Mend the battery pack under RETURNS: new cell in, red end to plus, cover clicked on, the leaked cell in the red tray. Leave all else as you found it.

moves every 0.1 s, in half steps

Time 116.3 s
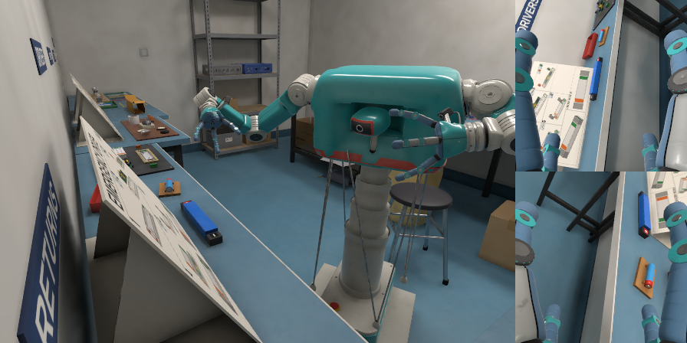C520 R467560503528544415404505472126t500427623i572500623m500572623r428500623e500576587 L578545414409521537542529586126t500573623i573500623m500427623r427500623e688571402

R500498500 L500498500
R500494500 L500494500
R500482502e501480506 L502482502e500486502
R502466502e502462511 L502466502e501472504
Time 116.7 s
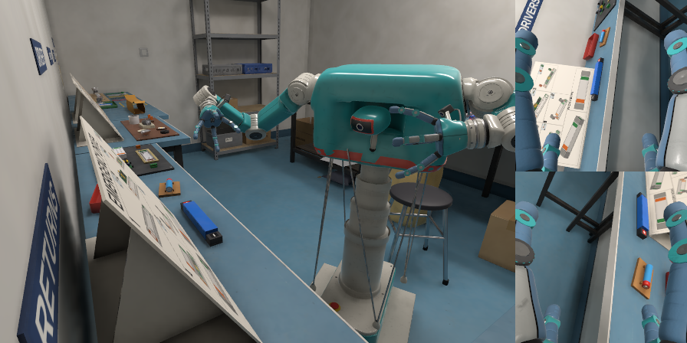C520 R467559503528544415404505472126t500427623i572500623m500572623r428500623e500574587 L578544414409522537542529586126t500573623i573500623m500427623r427500623e688570402

R502456502e500452510 L502454502e499460504
R502448500e497450508 L500448500e498456500
R500448500e497452506 L500450500e498456500
R500456500e499456504 L502456500e499460504
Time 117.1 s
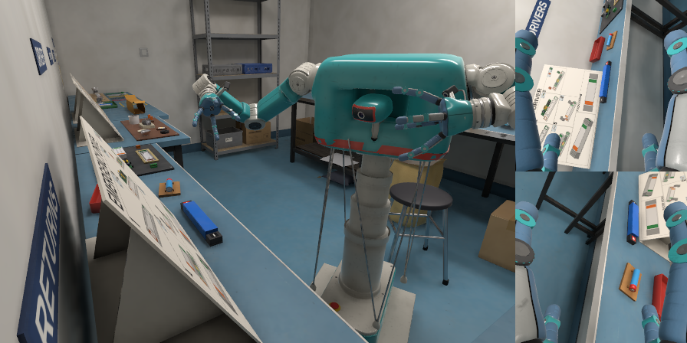C520 R467547503528544415404505472126t500427623i572500623m500572623r428500623e499563589 L578532414409522537542529586126t500573623i573500623m500427623r427500623e687560403

R500456502e501456504 L502456502e499460504
R500456502e501456504 L500456502e499458504
R502456500e501456504 L500456500e500458502
R502460500e501458504 L500458500e499462504
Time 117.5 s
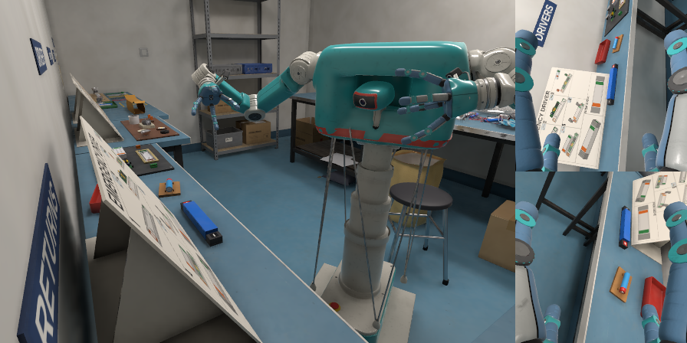C520 R467538503528544415404505472126t500427623i572500623m500572623r428500623e499553590 L578523414409522537542529586126t500573623i573500623m500427623r427500623e687551403

R500460500e502458502 L500460500e501462504
R500458500e502456502 L500460500e501460504
R500458500e501456504 L500460500e501460504
R500466502e505460505 L502466502e503464507
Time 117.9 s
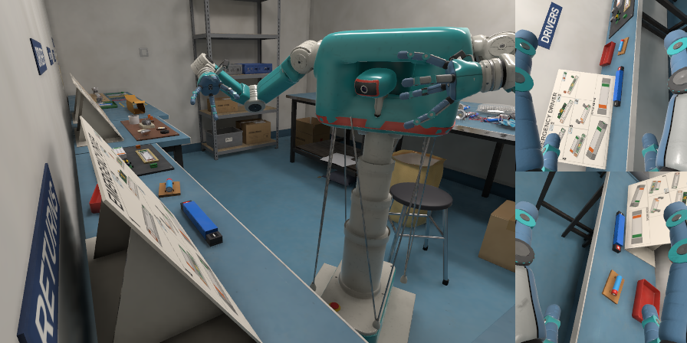C520 R467530503528544415404505472126t500427623i572500623m500572623r428500623e499543590 L578515414409521537542529586126t500573623i573500623m500427623r427500623e687542404

R500478502e506472503 L502478502e503476507
Re504490503
L500498500
hold
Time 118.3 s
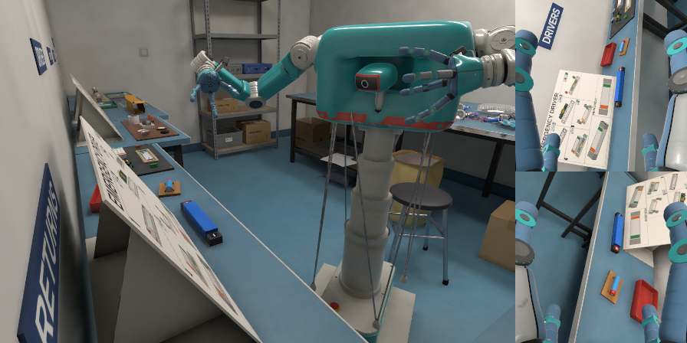C520 R467528503528544415404505472126t500427623i572500623m500572623r428500623e500540591 L578514414409522537542529586126t500573623i573500623m500427623r427500623e687539405

R502496500
hold
L504500499495502495500t500493500i493500500m500507500r507500500
L515510496485510479500t500488500i488500500m500512500r512500500
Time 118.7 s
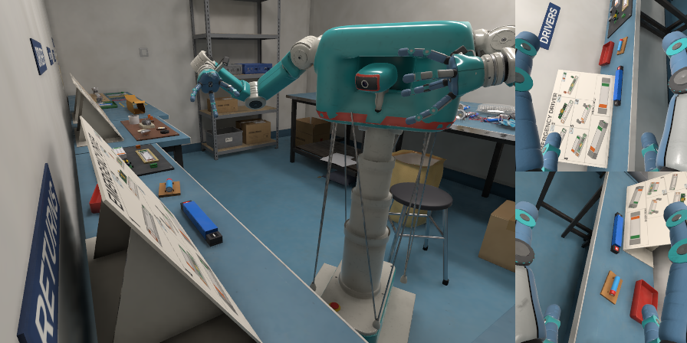C520 R467528503528544415404505472126t500427623i572500623m500572623r428500623e500540591 L579514414411526537544530585125t500569624i569500624m500431624r431500624e687538404

L525522496476516465500t500489500i488500500m500512500r512500500
L531530495469516456500t500491500i489500500m500511500r511500500
L538534494464514451500t500494500i489500500m500511500r511500500
L540536493458510448500t500495500i489500500m500511500r511500500
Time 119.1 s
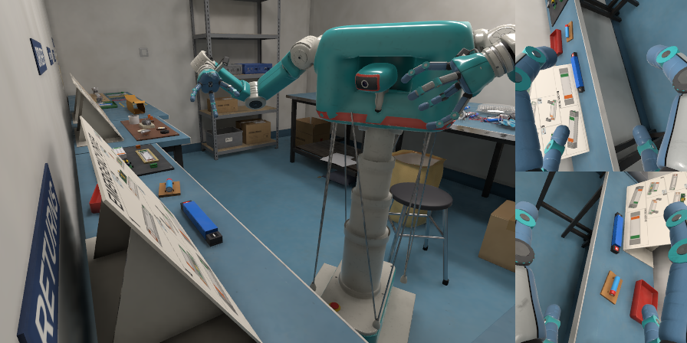C520 R467528503528544415404505472126t500427623i572500623m500572623r428500623e500540591 L586523413430562535564531571098t500557624i554500624m500446624r446500624e688524397

L538536494456506448500t500495500i489500500m500511500r511500500
L537536496454500449500t500494500i489500500m500511500r511500500
L539538499453494453500t500492500i496500500m500504500r504500500
L539538497451490457500t500492500i495500500m500505500r505500500
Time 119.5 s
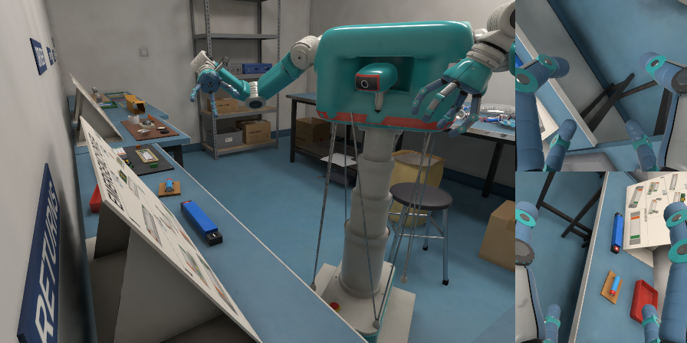C520 R467528503528544415404505472126t500427623i572500623m500572623r428500623e500540591 L595532411459591506574529561081t500549624i545500624m500455624r455500624e684510391

L535536498453488464500t500491500
L527528498462488473500t500500499i494500499m500506499r506500499
L520518499473492481500t500487498i476500494m500524494r524500494
L510508500486496489500t500499500i498500500m500502500r502500500
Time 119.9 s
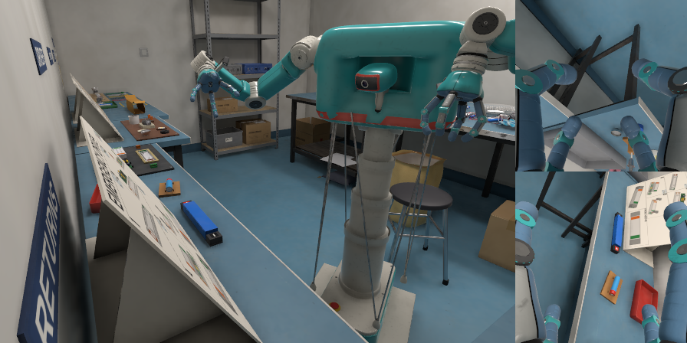C520 R467528503528544415404505472126t500427623i572500623m500572623r428500623e500540591 L601538410477595480575531559058t500540623i531500621m500469621r469500621e677505389

Lt500498500i504500501m500496501r496500501
L500498502500500500500i511500502m500489502r489500502
hold
hold
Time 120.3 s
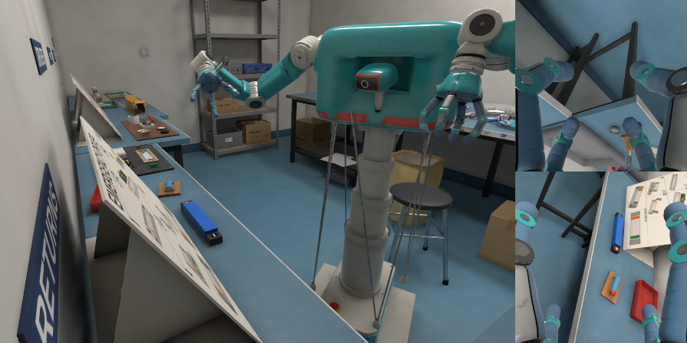C520 R467528503528544415404505472126t500427623i572500623m500572623r428500623e500540591 L601538410477595479575531559069t500541623i540500623m500460623r460500623e676505388

hold
L502494502
hold
hold
hold
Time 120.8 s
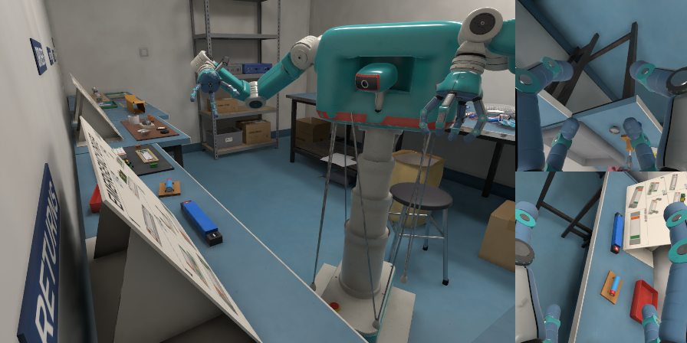C520 R467528503528544415404505472126t500427623i572500623m500572623r428500623e500540591 L601538410477595479575531559069t500541623i541500623m500459623r459500623e676505388

B502500499
B508500493
B518500484
B528499474
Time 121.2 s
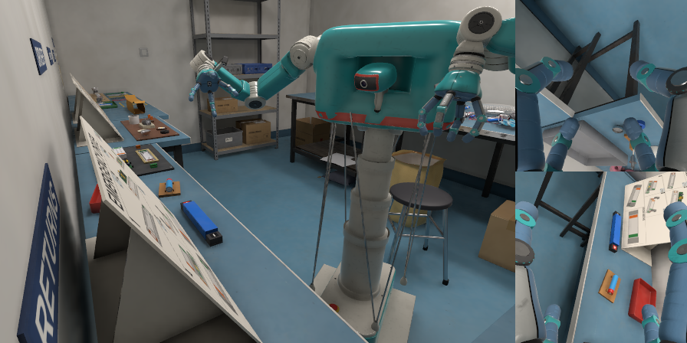C520 R465528503526544414404505473126t500427623i572500623m500572623r428500623e499540589 L598538407477595479576531557069t500541623i541500623m500459623r459500623e671505384

R494500497 L495500495 B538499464
B547498457
B554497452
R498500500 B559497449
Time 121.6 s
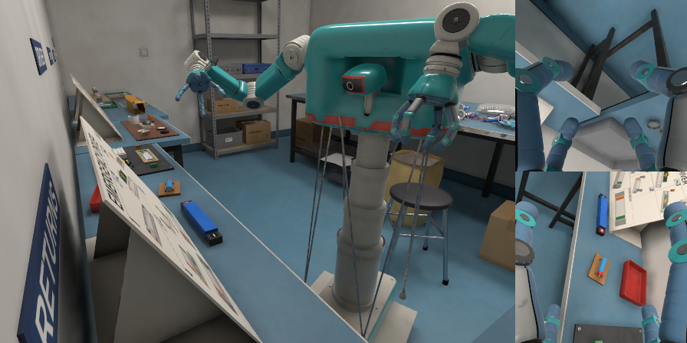C520 R453528504516544412401505485126t500427623i572500623m500572623r428500623e498540585 L574538392474595482582531548069t500541623i541500623m500459623r459500623e644505361

L498498500 B564496446
B567494446
B567494448
B564494452
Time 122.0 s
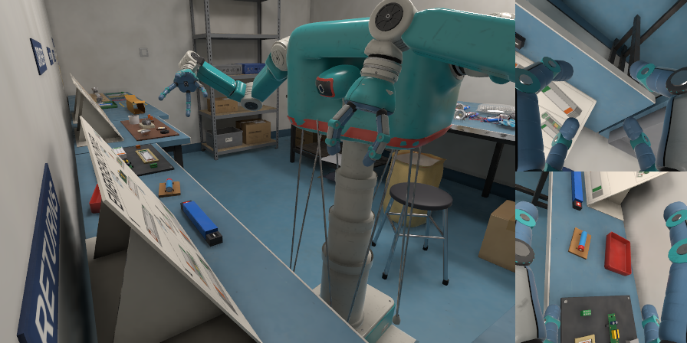C520 R438528509499544410400505504126t500427623i572500623m500572623r428500623e498540581 L536538377472595488590531532069t500541623i541500623m500459623r459500623e600505333

B561493462
B555492471
L502498502 B548492479
R502498500 B540491487
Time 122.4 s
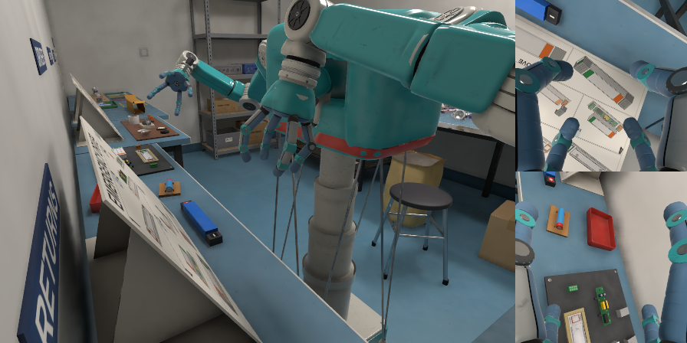C520 R427528514485544412402505519126t500427623i572500623m500572623r428500623e497540576 L502538369470595492594531517069t500541623i541500623m500459623r459500623e558505315

R502496500 L506496501 B530490496
B519490505
B509489514
hold
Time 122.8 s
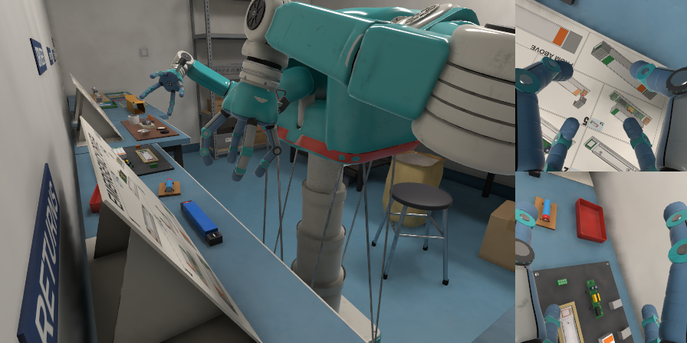C520 R420528513482544412403505522126t500427623i572500623m500572623r428500623e492540573 L491538365470595493594531514069t500541623i541500623m500459623r459500623e546505310

R504498501
hold
hold
hold
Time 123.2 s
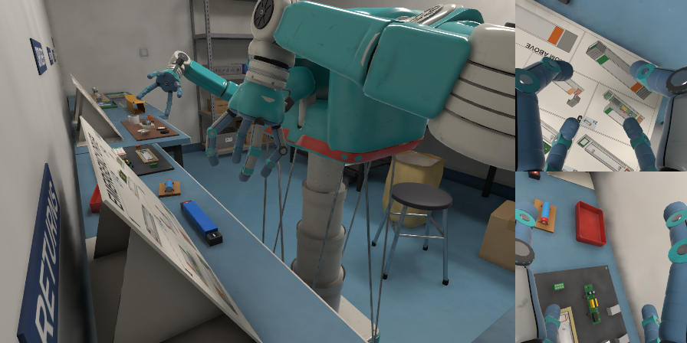C520 R419528511484544412402505521126t500427623i572500623m500572623r428500623e490540572 L493538365470595493594531516069t500541623i541500623m500459623r459500623e548505310

hold
hold
Rt500503501i499500501m500499501r501500501 B500500500
Rt500518507i493500503m500493503r507500503
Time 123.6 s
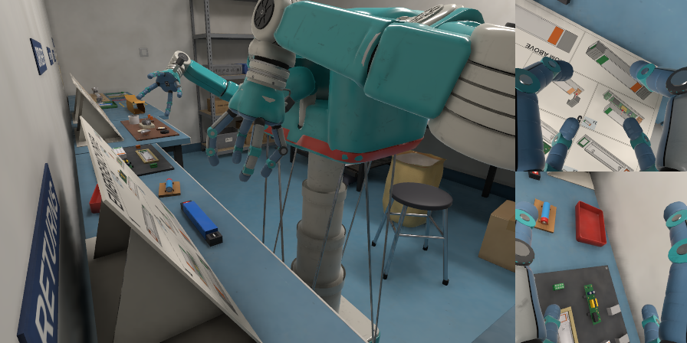C520 R420528511484544412402505521126t500428623i573500623m500573623r427500623e490540572 L493538365470595493594531516069t500541623i541500623m500459623r459500623e548505310

Rt500546508i475500508m500475508r525500508
Rt500569499i456500508m500456508r544500508
Rt500579479i455500505m500455505r545500505
Rt500556477i468500501m500468501r532500501
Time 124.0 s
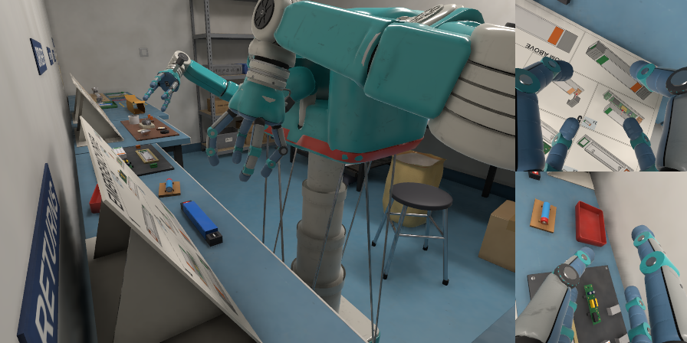C520 R420528511484544412402505521049t500482630i545500632m500545632r455500632e490540572 L493538365470595493594531516069t500541623i541500623m500459623r459500623e548505310

hold
Rt500504497
Ri494500495m500491495r506500495
Rt500489507i493500483m500489482r507500483
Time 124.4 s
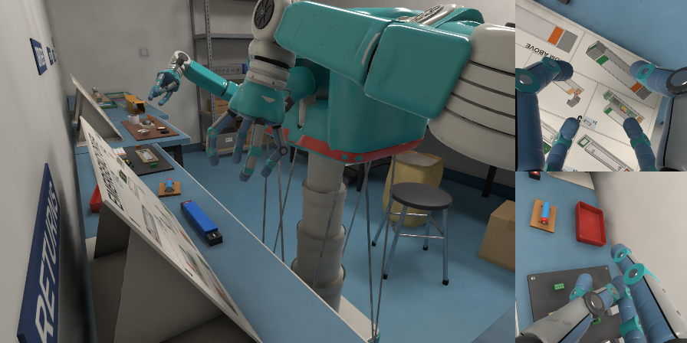C520 R420528511484544412402505521000t500519614i520500631m500524631r480500631e490540572 L493538365470595493594531516069t500541623i541500623m500459623r459500623e548505310

Rt500485508i496500468m500490467r504500468
Ri503500466m500498466r497500466
Rt500483508i507500478m500496470r493500478
Rt500492503m500502486
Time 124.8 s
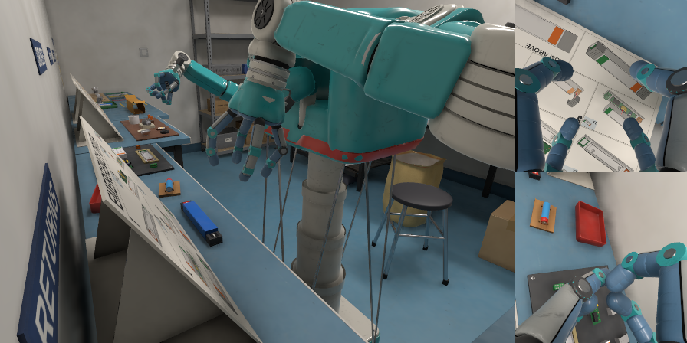C520 R420528511484544412402505521000t500504622i516500595m500516597r484500595e490540572 L493538365470595493594531516069t500541623i541500623m500459623r459500623e548505310

Rt500496501i504500498m500504497r496500498
Ri502500497m500502498r498500497
R506502491501500496500 L497500506500502500500
R514512468503502484500 L490504523502506502500
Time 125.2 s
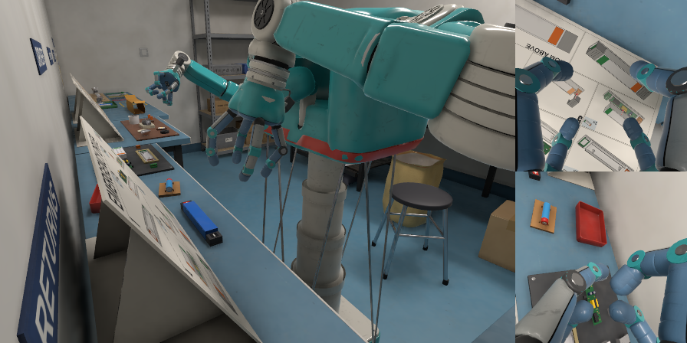C520 R420529511484544412402506521006t500500623i519500592m500519592r481500592e490540572 L493538365470595493594531515069t500541623i541500623m500459623r459500623e548505311

R522522441507502473500m500500499 L481508539503510505500
R532530418510502465500 L472512554503516505500
R539534405511504461500 L465514565503520505500
R540536399512506464500 L464516571503520505500
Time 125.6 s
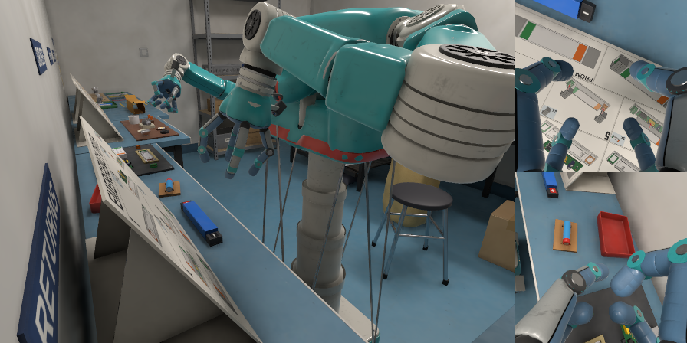C520 R427535494494553415407529524005t500500623i519500591m500519591r481500591e486537573 L487541376466594498594534506069t500541623i541500623m500459623r459500623e538509315

R540538399514506466500 L463516573503522507500
R540538399515508470500 L463516573501522508500
R542536400517508474500e436496469 L463516573501522508500
R542536400516508476500e431508454 L463518573499524506500
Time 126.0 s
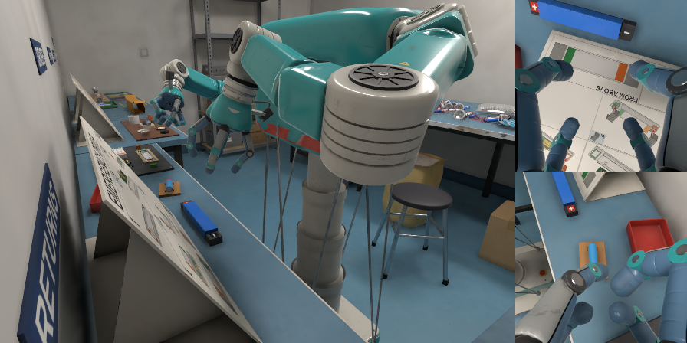C520 R435545472504563422418546533005t500500623i519500591m500519591r481500591e474535568 L478545393462592505592538491069t500541623i541500623m500459623r459500623e525513325

R540538399516510478500e429518439 L464520569497522506500
R540538399515510482500e434530426 L463522561498520502500
R542536400515510484500e442540411 L467526549497514491500
R541538402515512484500 L470528533494506477500
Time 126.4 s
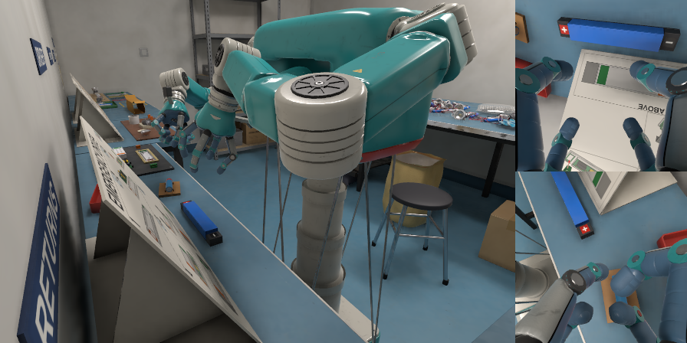C520 R444554449508570430428553545006t500500623i519500591m500519591r481500591e460541552 L470551406464593509590537477069t500541623i541500623m500459623r459500623e515515335

R538542411513512486500 L474530524492502464500
R532550430508508491500 L474534520491500460500
R529554450 L475534518490500464500
R522550467 L481526515493500472500
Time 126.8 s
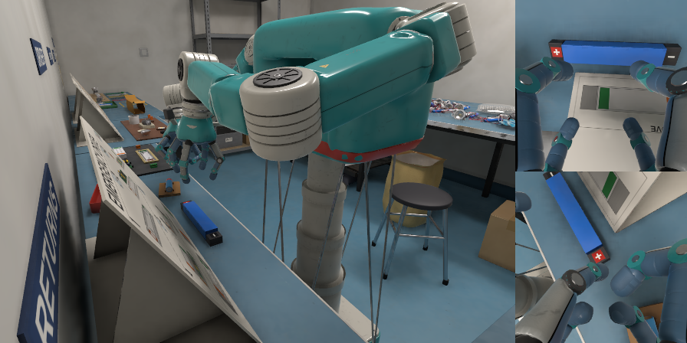C520 R451565433509574434435555552006t500500623i519500591m500519591r481500591e457550536 L465559411491600502596509474069t500541623i541500623m500459623r459500623e506514347

R514538480500500500500 L488516510495500481500
R508518491 L495506503
hold
hold
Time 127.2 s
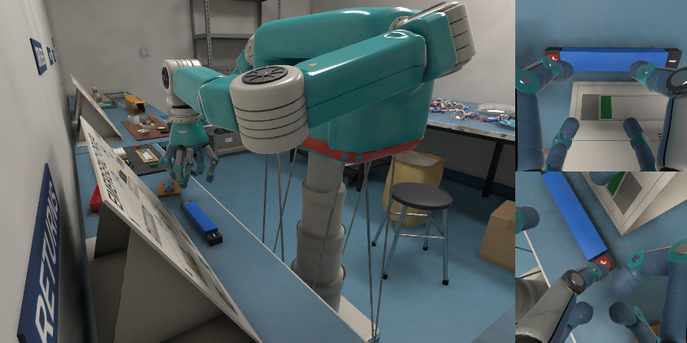C520 R453571431509574434435555552006t500500623i519500591m500519591r481500591e459553534 L463561412500600500597500474069t500541623i541500623m500459623r459500623e504514352

hold
hold
hold
R500494502
hold
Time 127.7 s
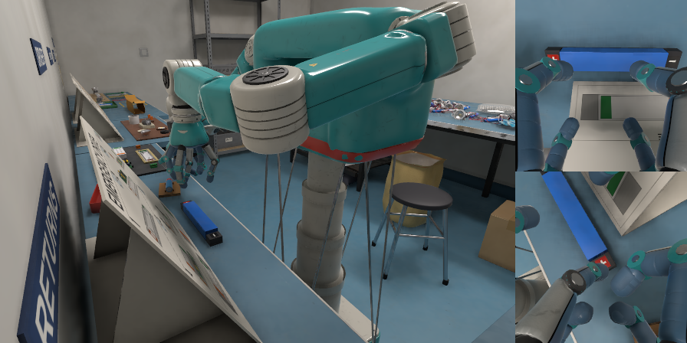C520 R453570431509574434435555552006t500500623i519500591m500519591r481500591e459553534 L463561412500600500597500474069t500541623i541500623m500459623r459500623e504514352

hold
hold
R505510493 L502526502t500495500i495500500m500505500r505500500
R507522485500502500500 L501556504500502498500e509536508
R507528483 L504570503t500495500e510544510
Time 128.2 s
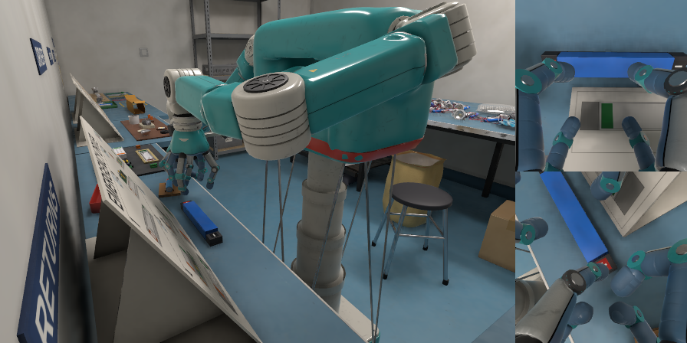C520 R453572430509574434435555552006t500500623i519500591m500519591r481500591e460554533 L463565412500600500596500474065t500539623i539500623m500461623r461500623e505517352

R506526487500502500500 L504568503t500492499i489500498m500511498r511500498
R505522493 L504556503t500499500i499500500m500501500r501500500
R505520497 L502544502
R502520498 L502540500
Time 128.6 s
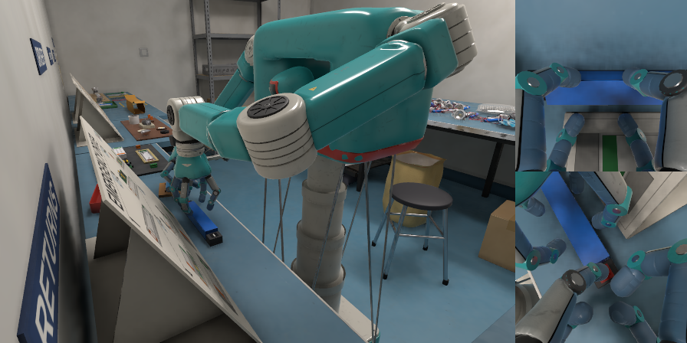C520 R454578427508574434436555553006t500500623i519500591m500519591r481500591e462557531 L464580413501600500596499473055t500535623i533500623m500467623r467500623e506524354

R502516500 L500534500
R502508500 L502520500
hold
hold
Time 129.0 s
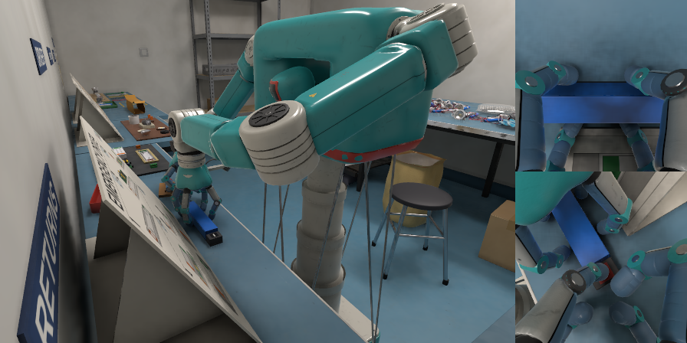C520 R454581427508574434436555553006t500500623i519500591m500519591r481500591e463558532 L464586413501600500596499473058t500536623i535500623m500465623r465500623e507526355

R500498502 Lt500496500i496500500m500504500r504500500
Li495500500m500505500r505500500
Lt500495500
Lt500496500i495500500m500505500r505500500
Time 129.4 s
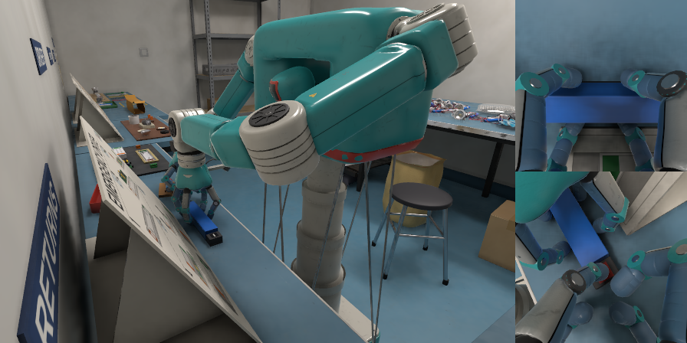C520 R454581427508574434436555553006t500500623i519500591m500519591r481500591e463558532 L464585413501600500596499473049t500531623i531500623m500469623r469500623e507526355

Lt500496500i495500500m500505500r505500500
Lt500496500i495500500m500505500r505500500
Lt500496500i498500500m500502500r501500500
Lt500494498i490500497m500510497r510500497
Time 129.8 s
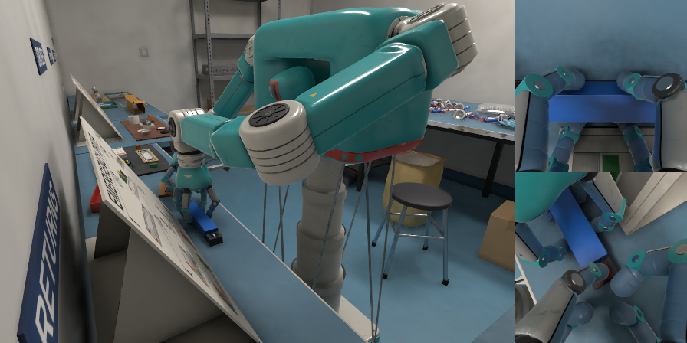C520 R454581427508574434436555553006t500500623i519500591m500519591r481500591e463558532 L464585413501600500596499473044t500528623i528500623m500471623r471500623e507526355

Lt500480490i470500484m500530484r531500484
Lt500468480i456500467m500544467r545500467
R502498500 Lt500466476i454500461m500546461r546500461
R502504500 Lt500467477i455500462m500545462
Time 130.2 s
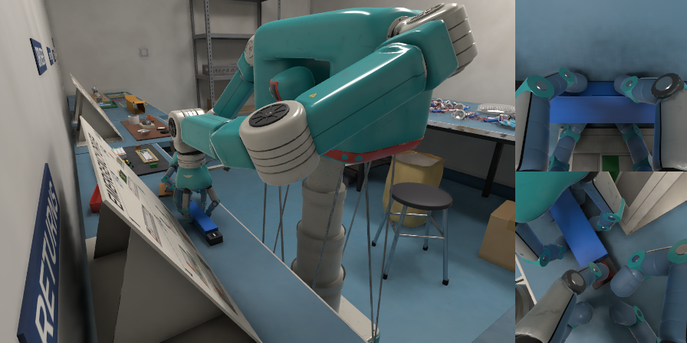C520 R454581427508574434436555553006t500500623i519500591m500519591r481500591e463558532 L464586412501600500596499473037t500524621i526500622m500474622r474500622e507526355

R502510500 Lt500468478
R502512500
R502514500
R502514502 L500488502
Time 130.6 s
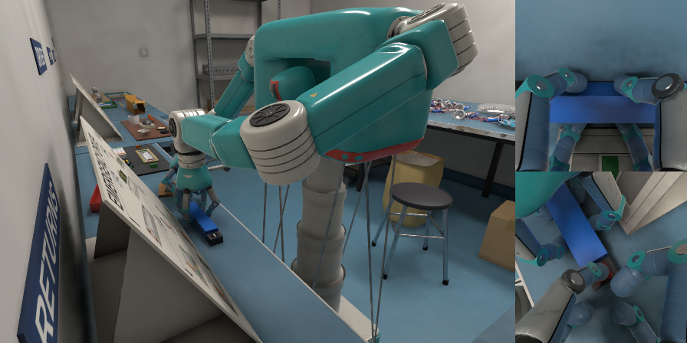C520 R454582427508573433435555553006t500500623i519500591m500519591r481500591e464558532 L464586412500600500596500473037t500524621i525500622m500474622r474500622e507526355

R502514502 L500480502
L500474502
L500476500
L500480498
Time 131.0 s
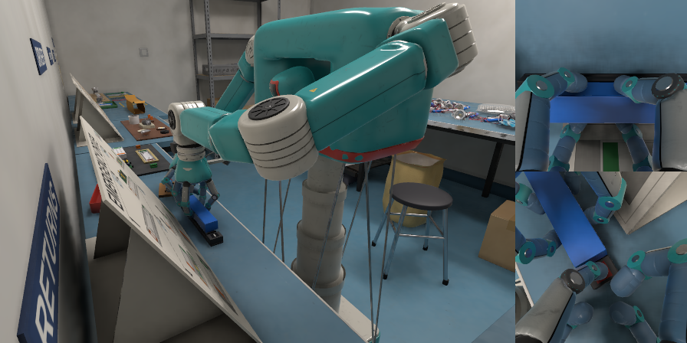C520 R454582427508573432435556552007t500499623i519500591m500519591r481500591e464558532 L464581413500600500596500473037t500524621i526500622m500474622r474500622e506524354

Rt500502500 L500482498
L500488500
hold
hold
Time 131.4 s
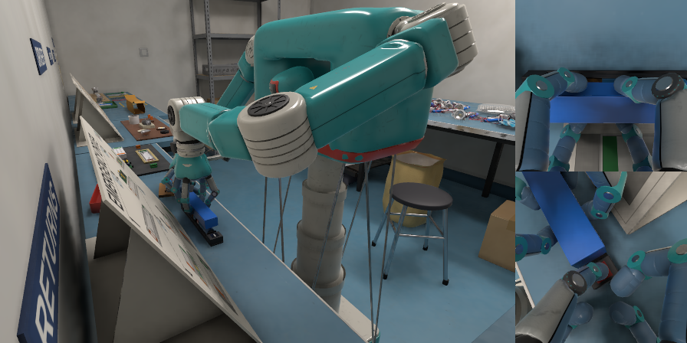C520 R454582427508573432435556552006t500500624i519500591m500519591r481500591e464558532 L464579413500600500596500473037t500524621i526500622m500474622r474500622e506523354

hold
hold
hold
L498498498
